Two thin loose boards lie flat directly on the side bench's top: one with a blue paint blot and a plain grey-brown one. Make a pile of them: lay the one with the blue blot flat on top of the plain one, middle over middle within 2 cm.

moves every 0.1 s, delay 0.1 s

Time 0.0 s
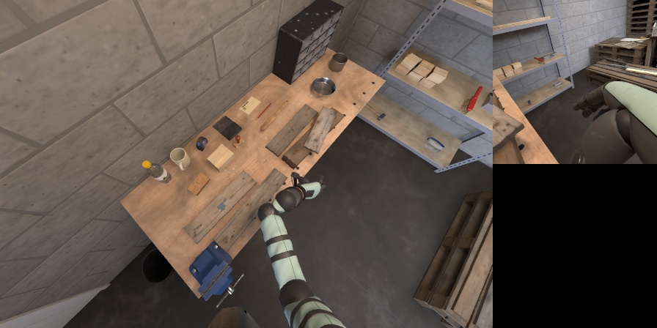C569 R565699310514572568598500481096t515488623i526606624m505606625r484606622l460602603e529649207

hold
Rt500499500i500502499
Rt500492497i501510495m500506497r500503499l500501500
Rt500483491i502519489m500513492r499511494l499506496
Rt500478487i503524483m500521486r498519487l498511492
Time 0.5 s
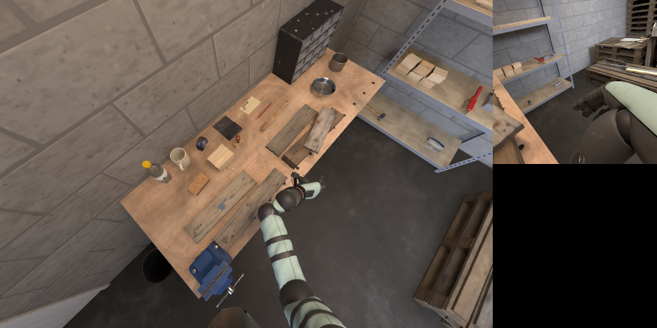C569 R565699309514572568598500480096t515484622i526608623m505609624r484608621l460602603e529649207

Rt500483488i502517486m500520484r498521484l496518485
Ri501511488r499513489l496517484
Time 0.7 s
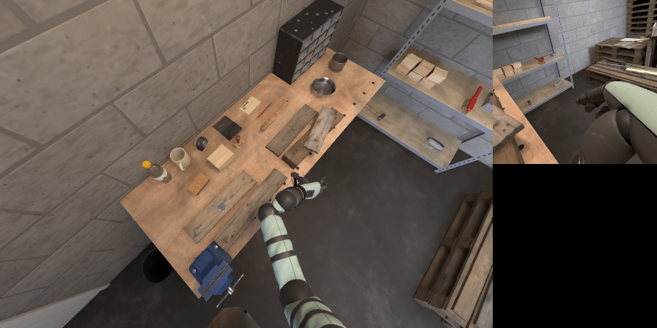C569 R565699309514572568598500480096t515469613i528625614m505623615r482620613l459608599e529649207

Rt500496495m500507493r499507494
Rr500504496l499505494
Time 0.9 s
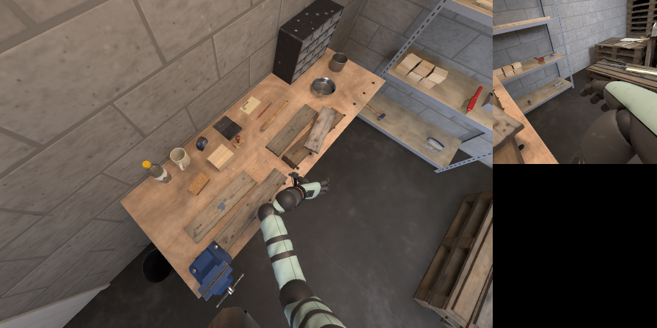C569 R565699309514572568598500480096t515464609i529630607m505631607r481629605l456620588e529649207

Rt500499499i500499501m500500501r500501499
R496501501499496499500t500503502i499494505m500496504r501495504l501495506
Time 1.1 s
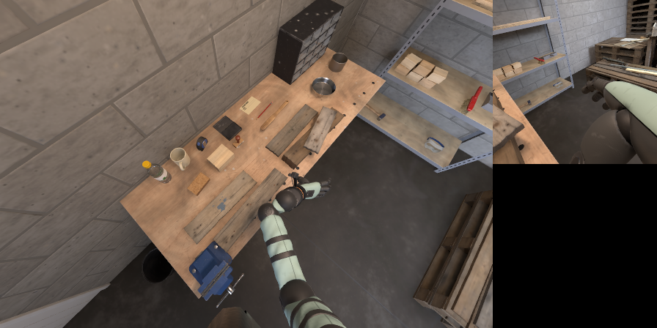C569 R565699309514572568598500480096t515463607i529632605m505633605r481631603l456623585e529649207

R490502503497491497500t500507505i499491507m500492507r501491508l502492509
R482503504495484495500t500509509i499489509m500490509r501489510l502490510
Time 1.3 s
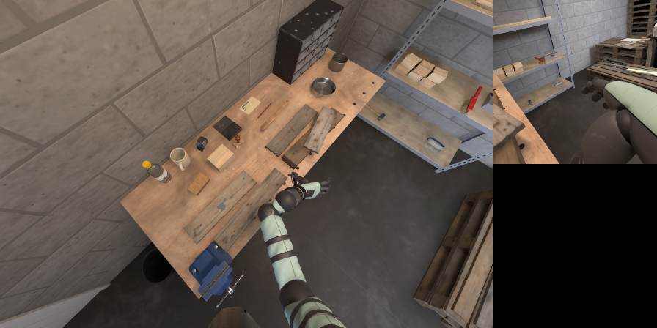C569 R564699310512572568599499485096t515464608i529628608m505631608r482628606l456620588e529649206

R474502505494478493500t500512509i499489509m500489509r501489508l501495505
R468503503494475492500t500508506i500499501m500499501r501495503
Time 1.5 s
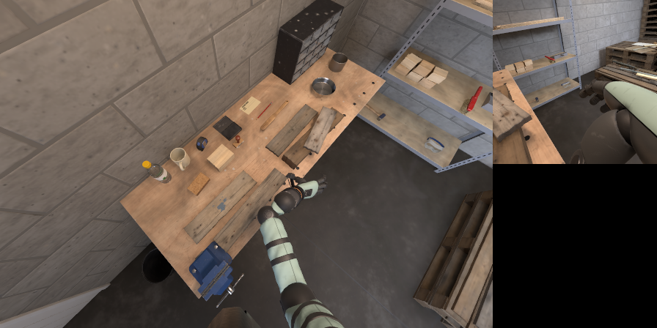C569 R559700311506575566600494498096t515471615i528622614m505624614r482622612l458614595e530649202

R464503503495473491500t500507503i500497501m500497500r500496502l500498502
R461502502495471491500t500497499i500497502m500497502r500499501l500498501
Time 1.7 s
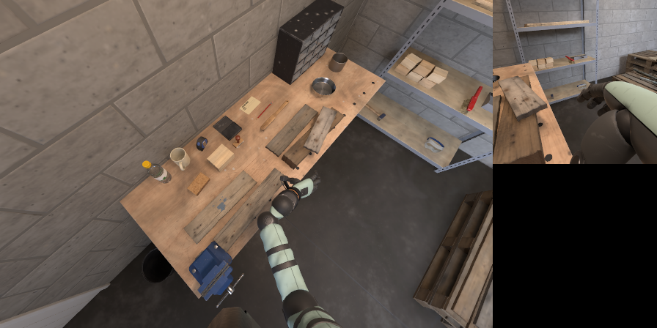C569 R551701312498578563598488518096t515476618i527619616m505622616r483617615l458613595e532649198

R459500500496471490500t500499499l500498501
R457499499497471490500m500496504r500499501
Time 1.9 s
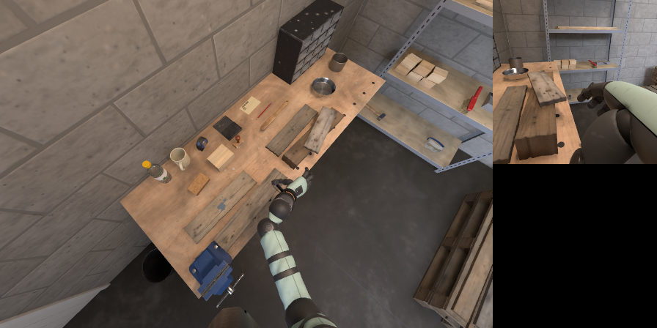C569 R542701312491581558590482540096t515476618i527617617m505619617r483617615l458611597e534649193

R454498497498471490500t500502500
R453497496499471490500i500498501m500499500
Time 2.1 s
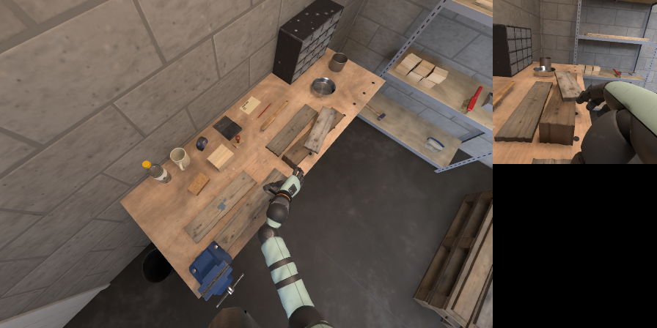C569 R532701311485583554577476559096t515476618i527616618m505617619r483616616l458611597e535649190

R452498494500471490500t500510504i500493503m500496501
R452498492501471490500t500501500i500499500m500499500
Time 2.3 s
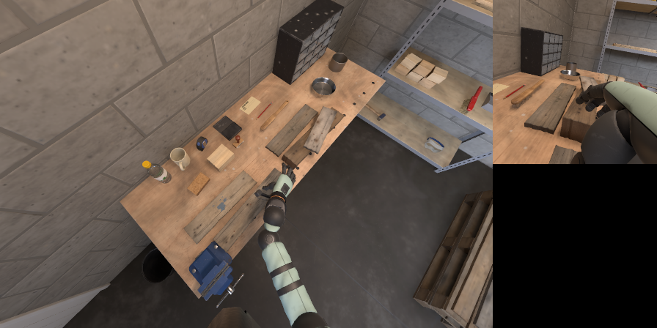C569 R522700310481585549561471574096t515477618i527615619m505616619r483616616l458611597e537648187

R451499490502471489500i500502499
R450501489503471489500m500502500
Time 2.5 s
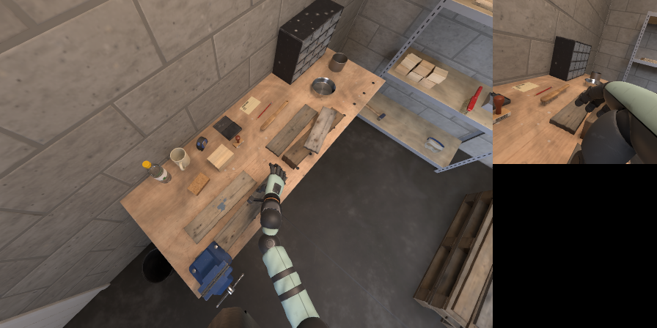C569 R511700308477586545540466585096t515481619i527612620m505615620r483616616l458611597e538648185

R451503487503472490500m500501500
R452507485503472490500
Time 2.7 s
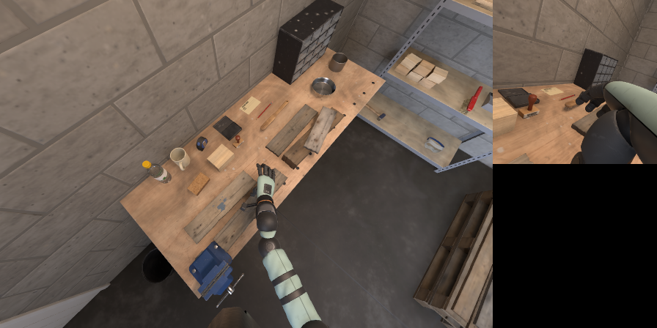C569 R500700306476587542518461590096t515479618i527615619m505616620r483616616l458611597e539648184

R453511483503471490500
R455515482503471490500
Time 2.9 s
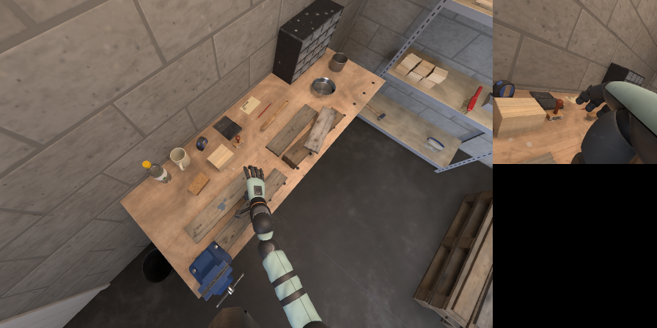C569 R489702302474588539496459591096t515478618i527615619m505616620r483616616l458611597e538648185

R457519480504471490500
R460522479504472491500
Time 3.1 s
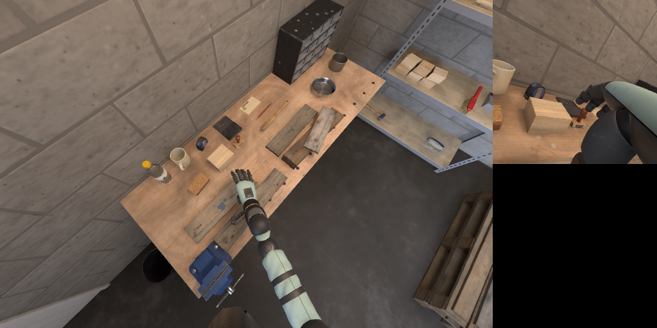C569 R480706298474590535472458586096t515478618i527615619m505616620r483616616l458611597e538648186

R463524478503474492500
R470522480503477494500
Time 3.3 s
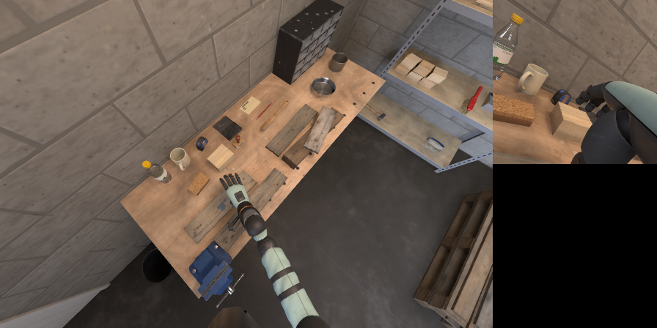C569 R471711293473591533453458577096t515478618i527615619m505616620r483616616l458611597e536648189

R478518483502481496500
R487512489501488498500
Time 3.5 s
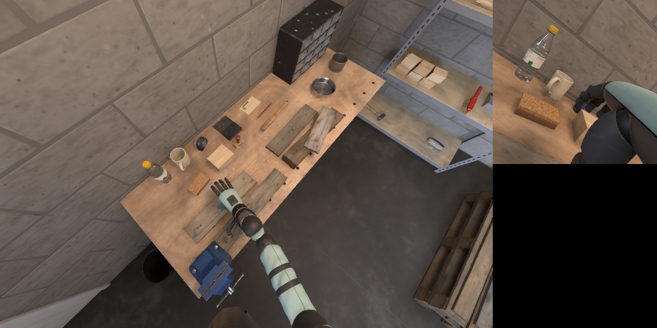C569 R465716288472591530439459567096t515478618i527615619m505616620r483616616l458611597e535649191

R494505495
hold
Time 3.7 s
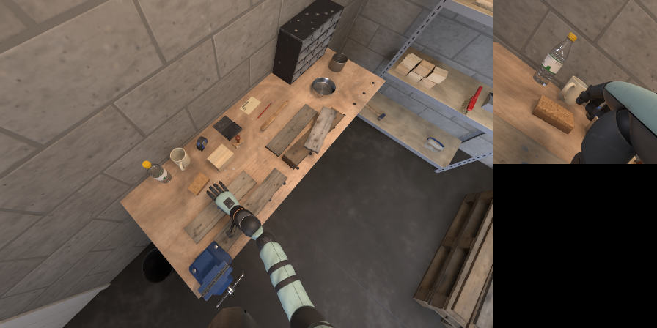C569 R462718286471591529434459562096t515478618i527615619m505616620r483616616l458611597e535649192

hold
hold
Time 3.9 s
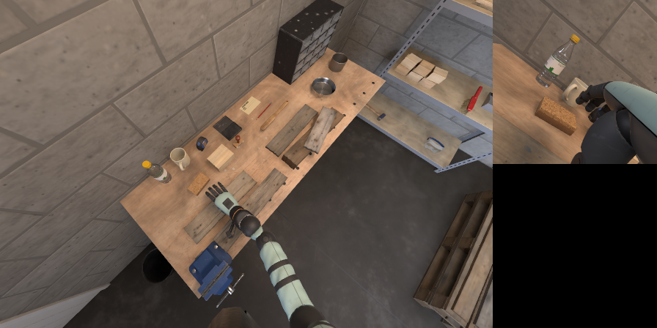C569 R462718286471591529434459563096t515478618i527615619m505616620r483616616l458611597e535649192

hold
R500504500497500497500
R500509499493500494500
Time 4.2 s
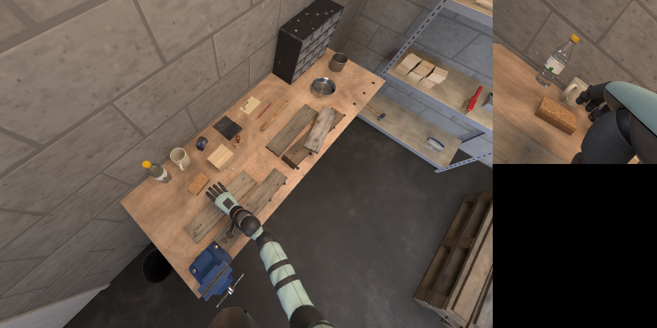C569 R463718286471592528433460563096t515478618i527615619m505616620r483616616l458611597e535649193

R499511499490500492500
R498513498487500490500
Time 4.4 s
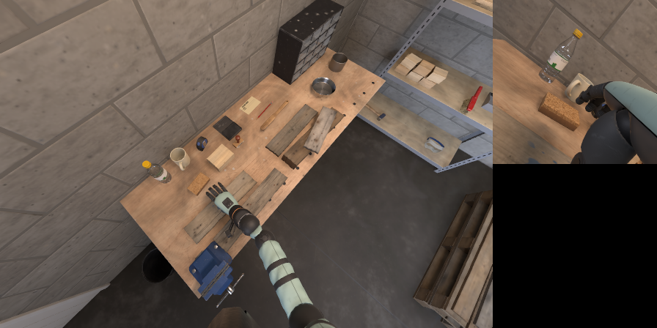C569 R463721286476595522432467565096t515478618i527615619m505616620r483616616l458611597e534649195

R498513500487500489500
R499514500487500489500
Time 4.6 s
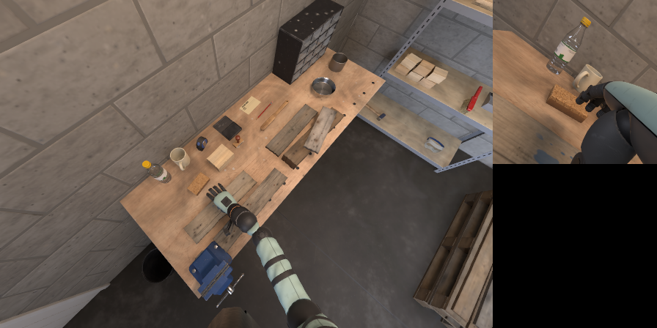C569 R462724285484598513429480568096t515478618i527615619m505616620r483616616l458611597e532649199

R499517499489500491500
R499519500493500494500
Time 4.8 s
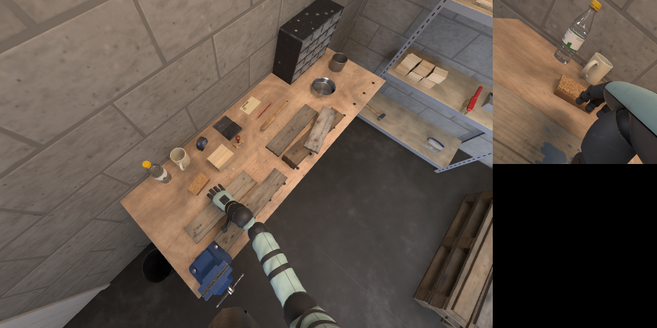C569 R463727285491600503428492569096t515478618i527615619m505616620r483616616l458611597e530649203

R500519500497500497500
R500517500499500499500
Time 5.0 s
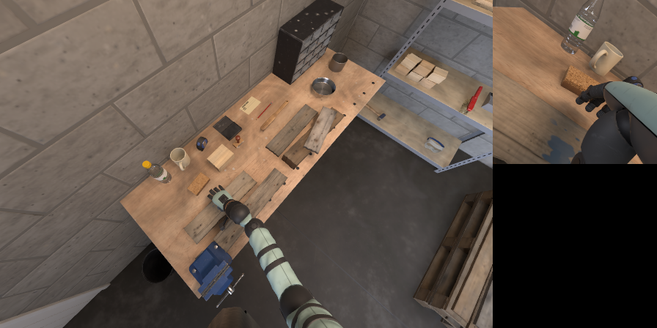C569 R463731284495600499428497570096t515478618i527615619m505616620r483616616l458611597e528649206

R500510500
hold
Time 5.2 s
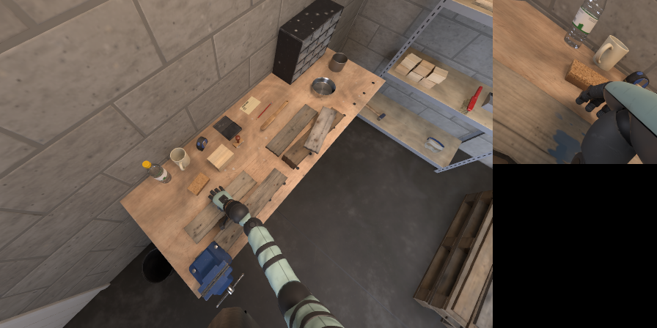C569 R463735284495600498428498570096t515478618i527615619m505616620r483616616l458611597e527649207

hold
hold
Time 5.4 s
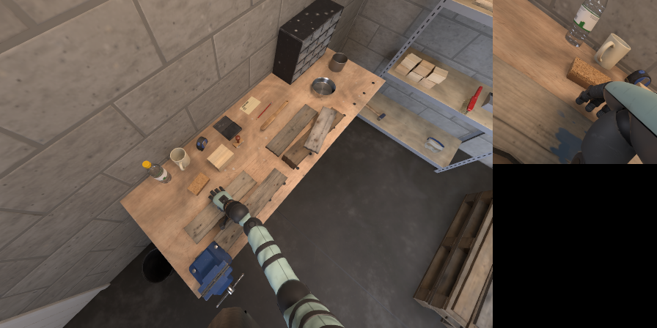C569 R463735284495600498428498570096t515478618i527615619m505616620r483616616l458611597e528649207

Rt500503502i500497502m500496502r500497502l501497503
Rt500507504i499493504m500493504r501493504l501494505
Rt500510505i499490506m500490505r501490505l502491506
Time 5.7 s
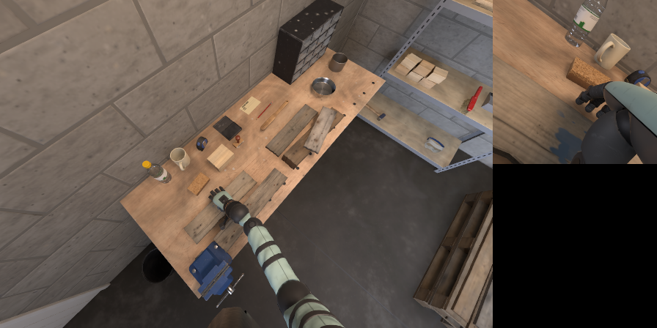C569 R463735284495600499428498570096t515481620i527612620m505612622r483613618l459609599e528649207

Rt500507503i499489505m500489503r501489504l502491506
Rt500502501i499489503m500489502r501489502l502492505
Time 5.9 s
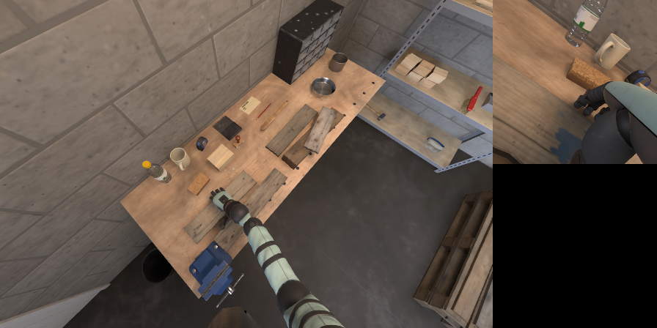C569 R463735284495600499428498570096t515487622i526606624m505606625r484606621l460602603e528649207

Rt500501501i499490502m500490501r501490500l502493504
Rt500504501i500499500r500495500l501493503
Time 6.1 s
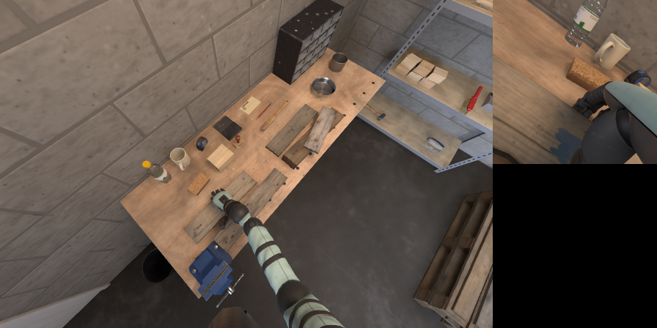C569 R463735285495600499428498570096t515485622i525600625m505600625r485599622l461597606e528649207

Rt500507502i500498501m500499500r500499500l501497501
Rt501521505i500493502m500499500r500498500
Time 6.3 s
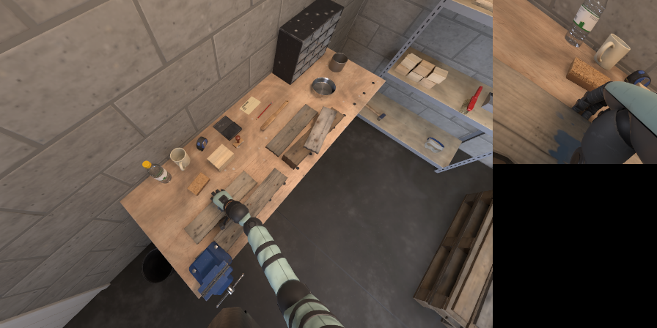C569 R463735285496600498428498570096t515485621i525600625m505599625r485599621l462594607e528649207

Rt501532505i499484502m500495500r500497501
Rt501534505i499483502m500493500r500496501
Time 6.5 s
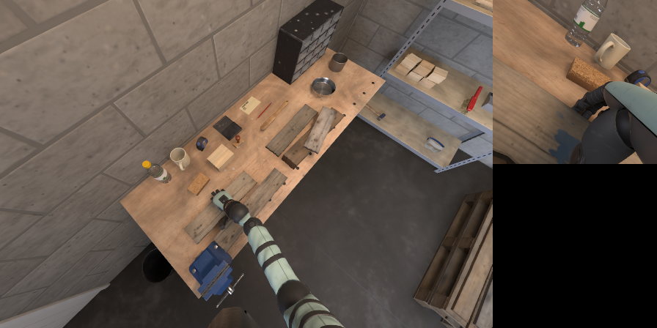C569 R463735284496600498428498570096t515487622i525599626m505600625r485599621l462594607e528649207

Ri499484502m500492500
Ri499484502
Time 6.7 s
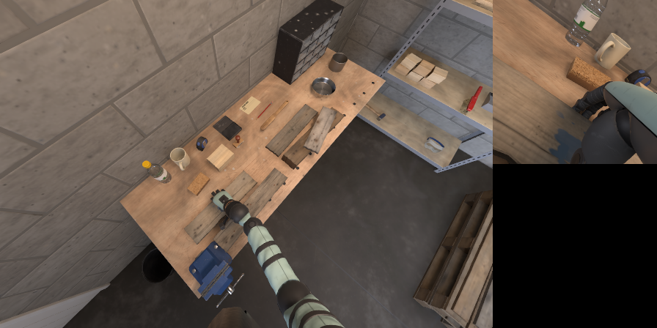C569 R463735284496600498428498570096t515489623i525599626m505600625r484600622l462594607e528649207

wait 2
R499499501
R499498501
R500496501
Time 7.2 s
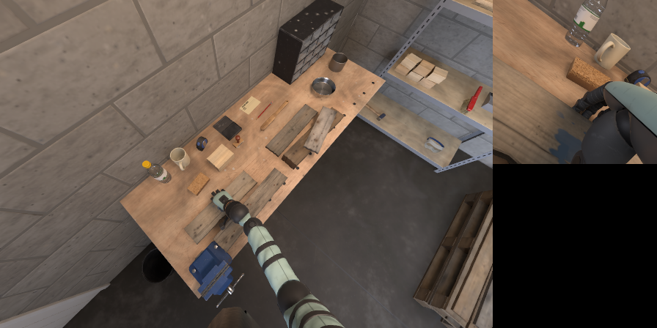C569 R463735284496600498428498570096t515489623i525599626m505600625r484600622l462594607e528649207

R500493500
R500489500
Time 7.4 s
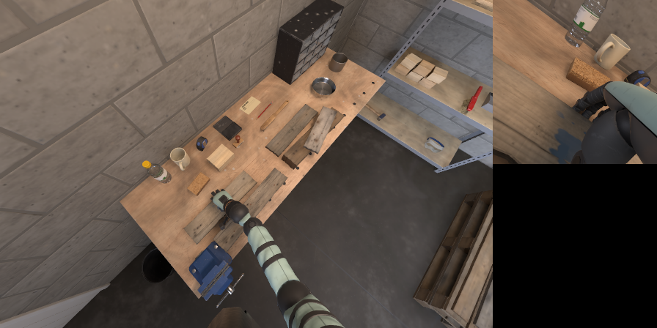C569 R463734285496600498428498570096t515489623i525600626m505600625r484600622l462594607e528649206

R499486500
R500482501
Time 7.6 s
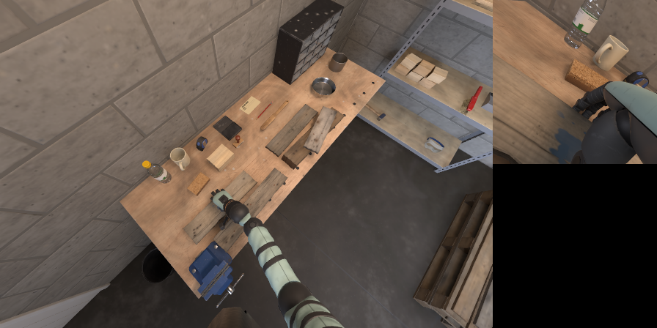C569 R463732284495600498428498570096t515489623i525600625m505600625r484600622l462594607e529649205

R500479501
R500478501
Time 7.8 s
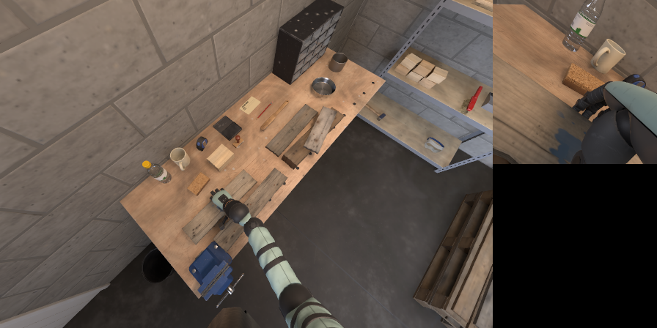C569 R463728284495600499428498570096t515489623i525600625m505600625r484600622l462594607e529649204

R500477500
R500480500
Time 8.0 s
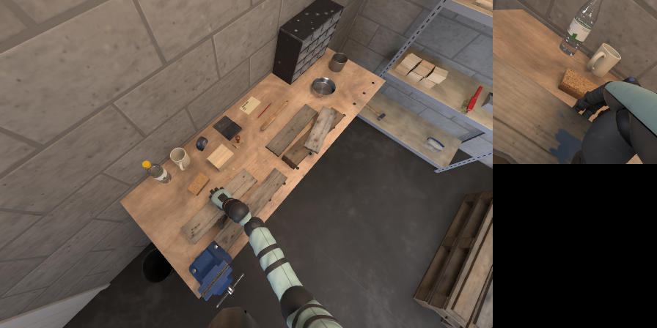C569 R463723284495600499428498570096t515489623i525600625m505600625r484600622l462594607e530649202

R499484501
R499491500
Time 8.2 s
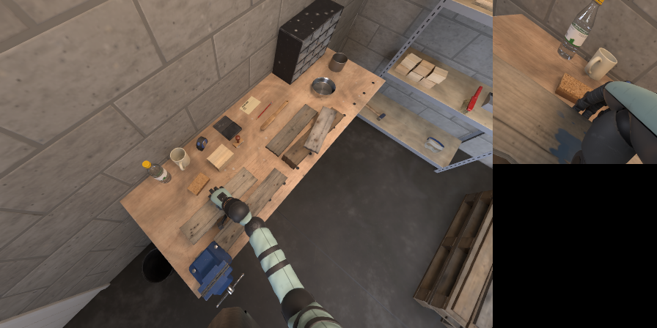C569 R463719284495600499428498570095t515489623i525600625m505600625r484600622l462594607e530649202

R500496500
Rt502529503i499483502r500495501
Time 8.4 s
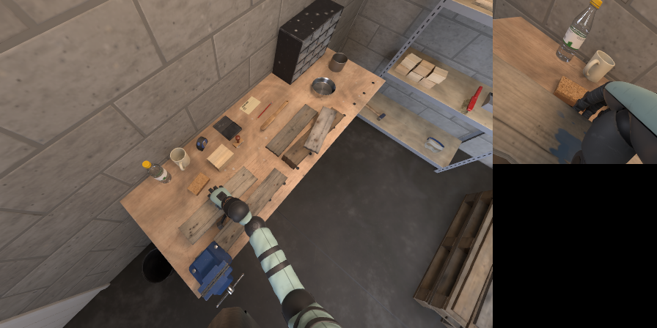C569 R463717284495600499428498570095t515489623i525600625m505600625r484600622l462594607e530649202

hold
hold
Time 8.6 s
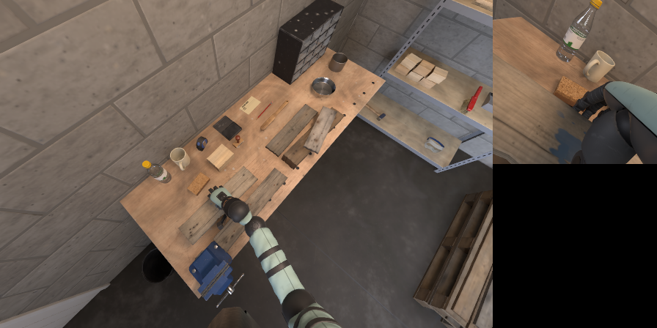C569 R463717284495600499428498570095t515489623i525600625m505600625r484600622l462594607e530649202

B500496500
B500488500
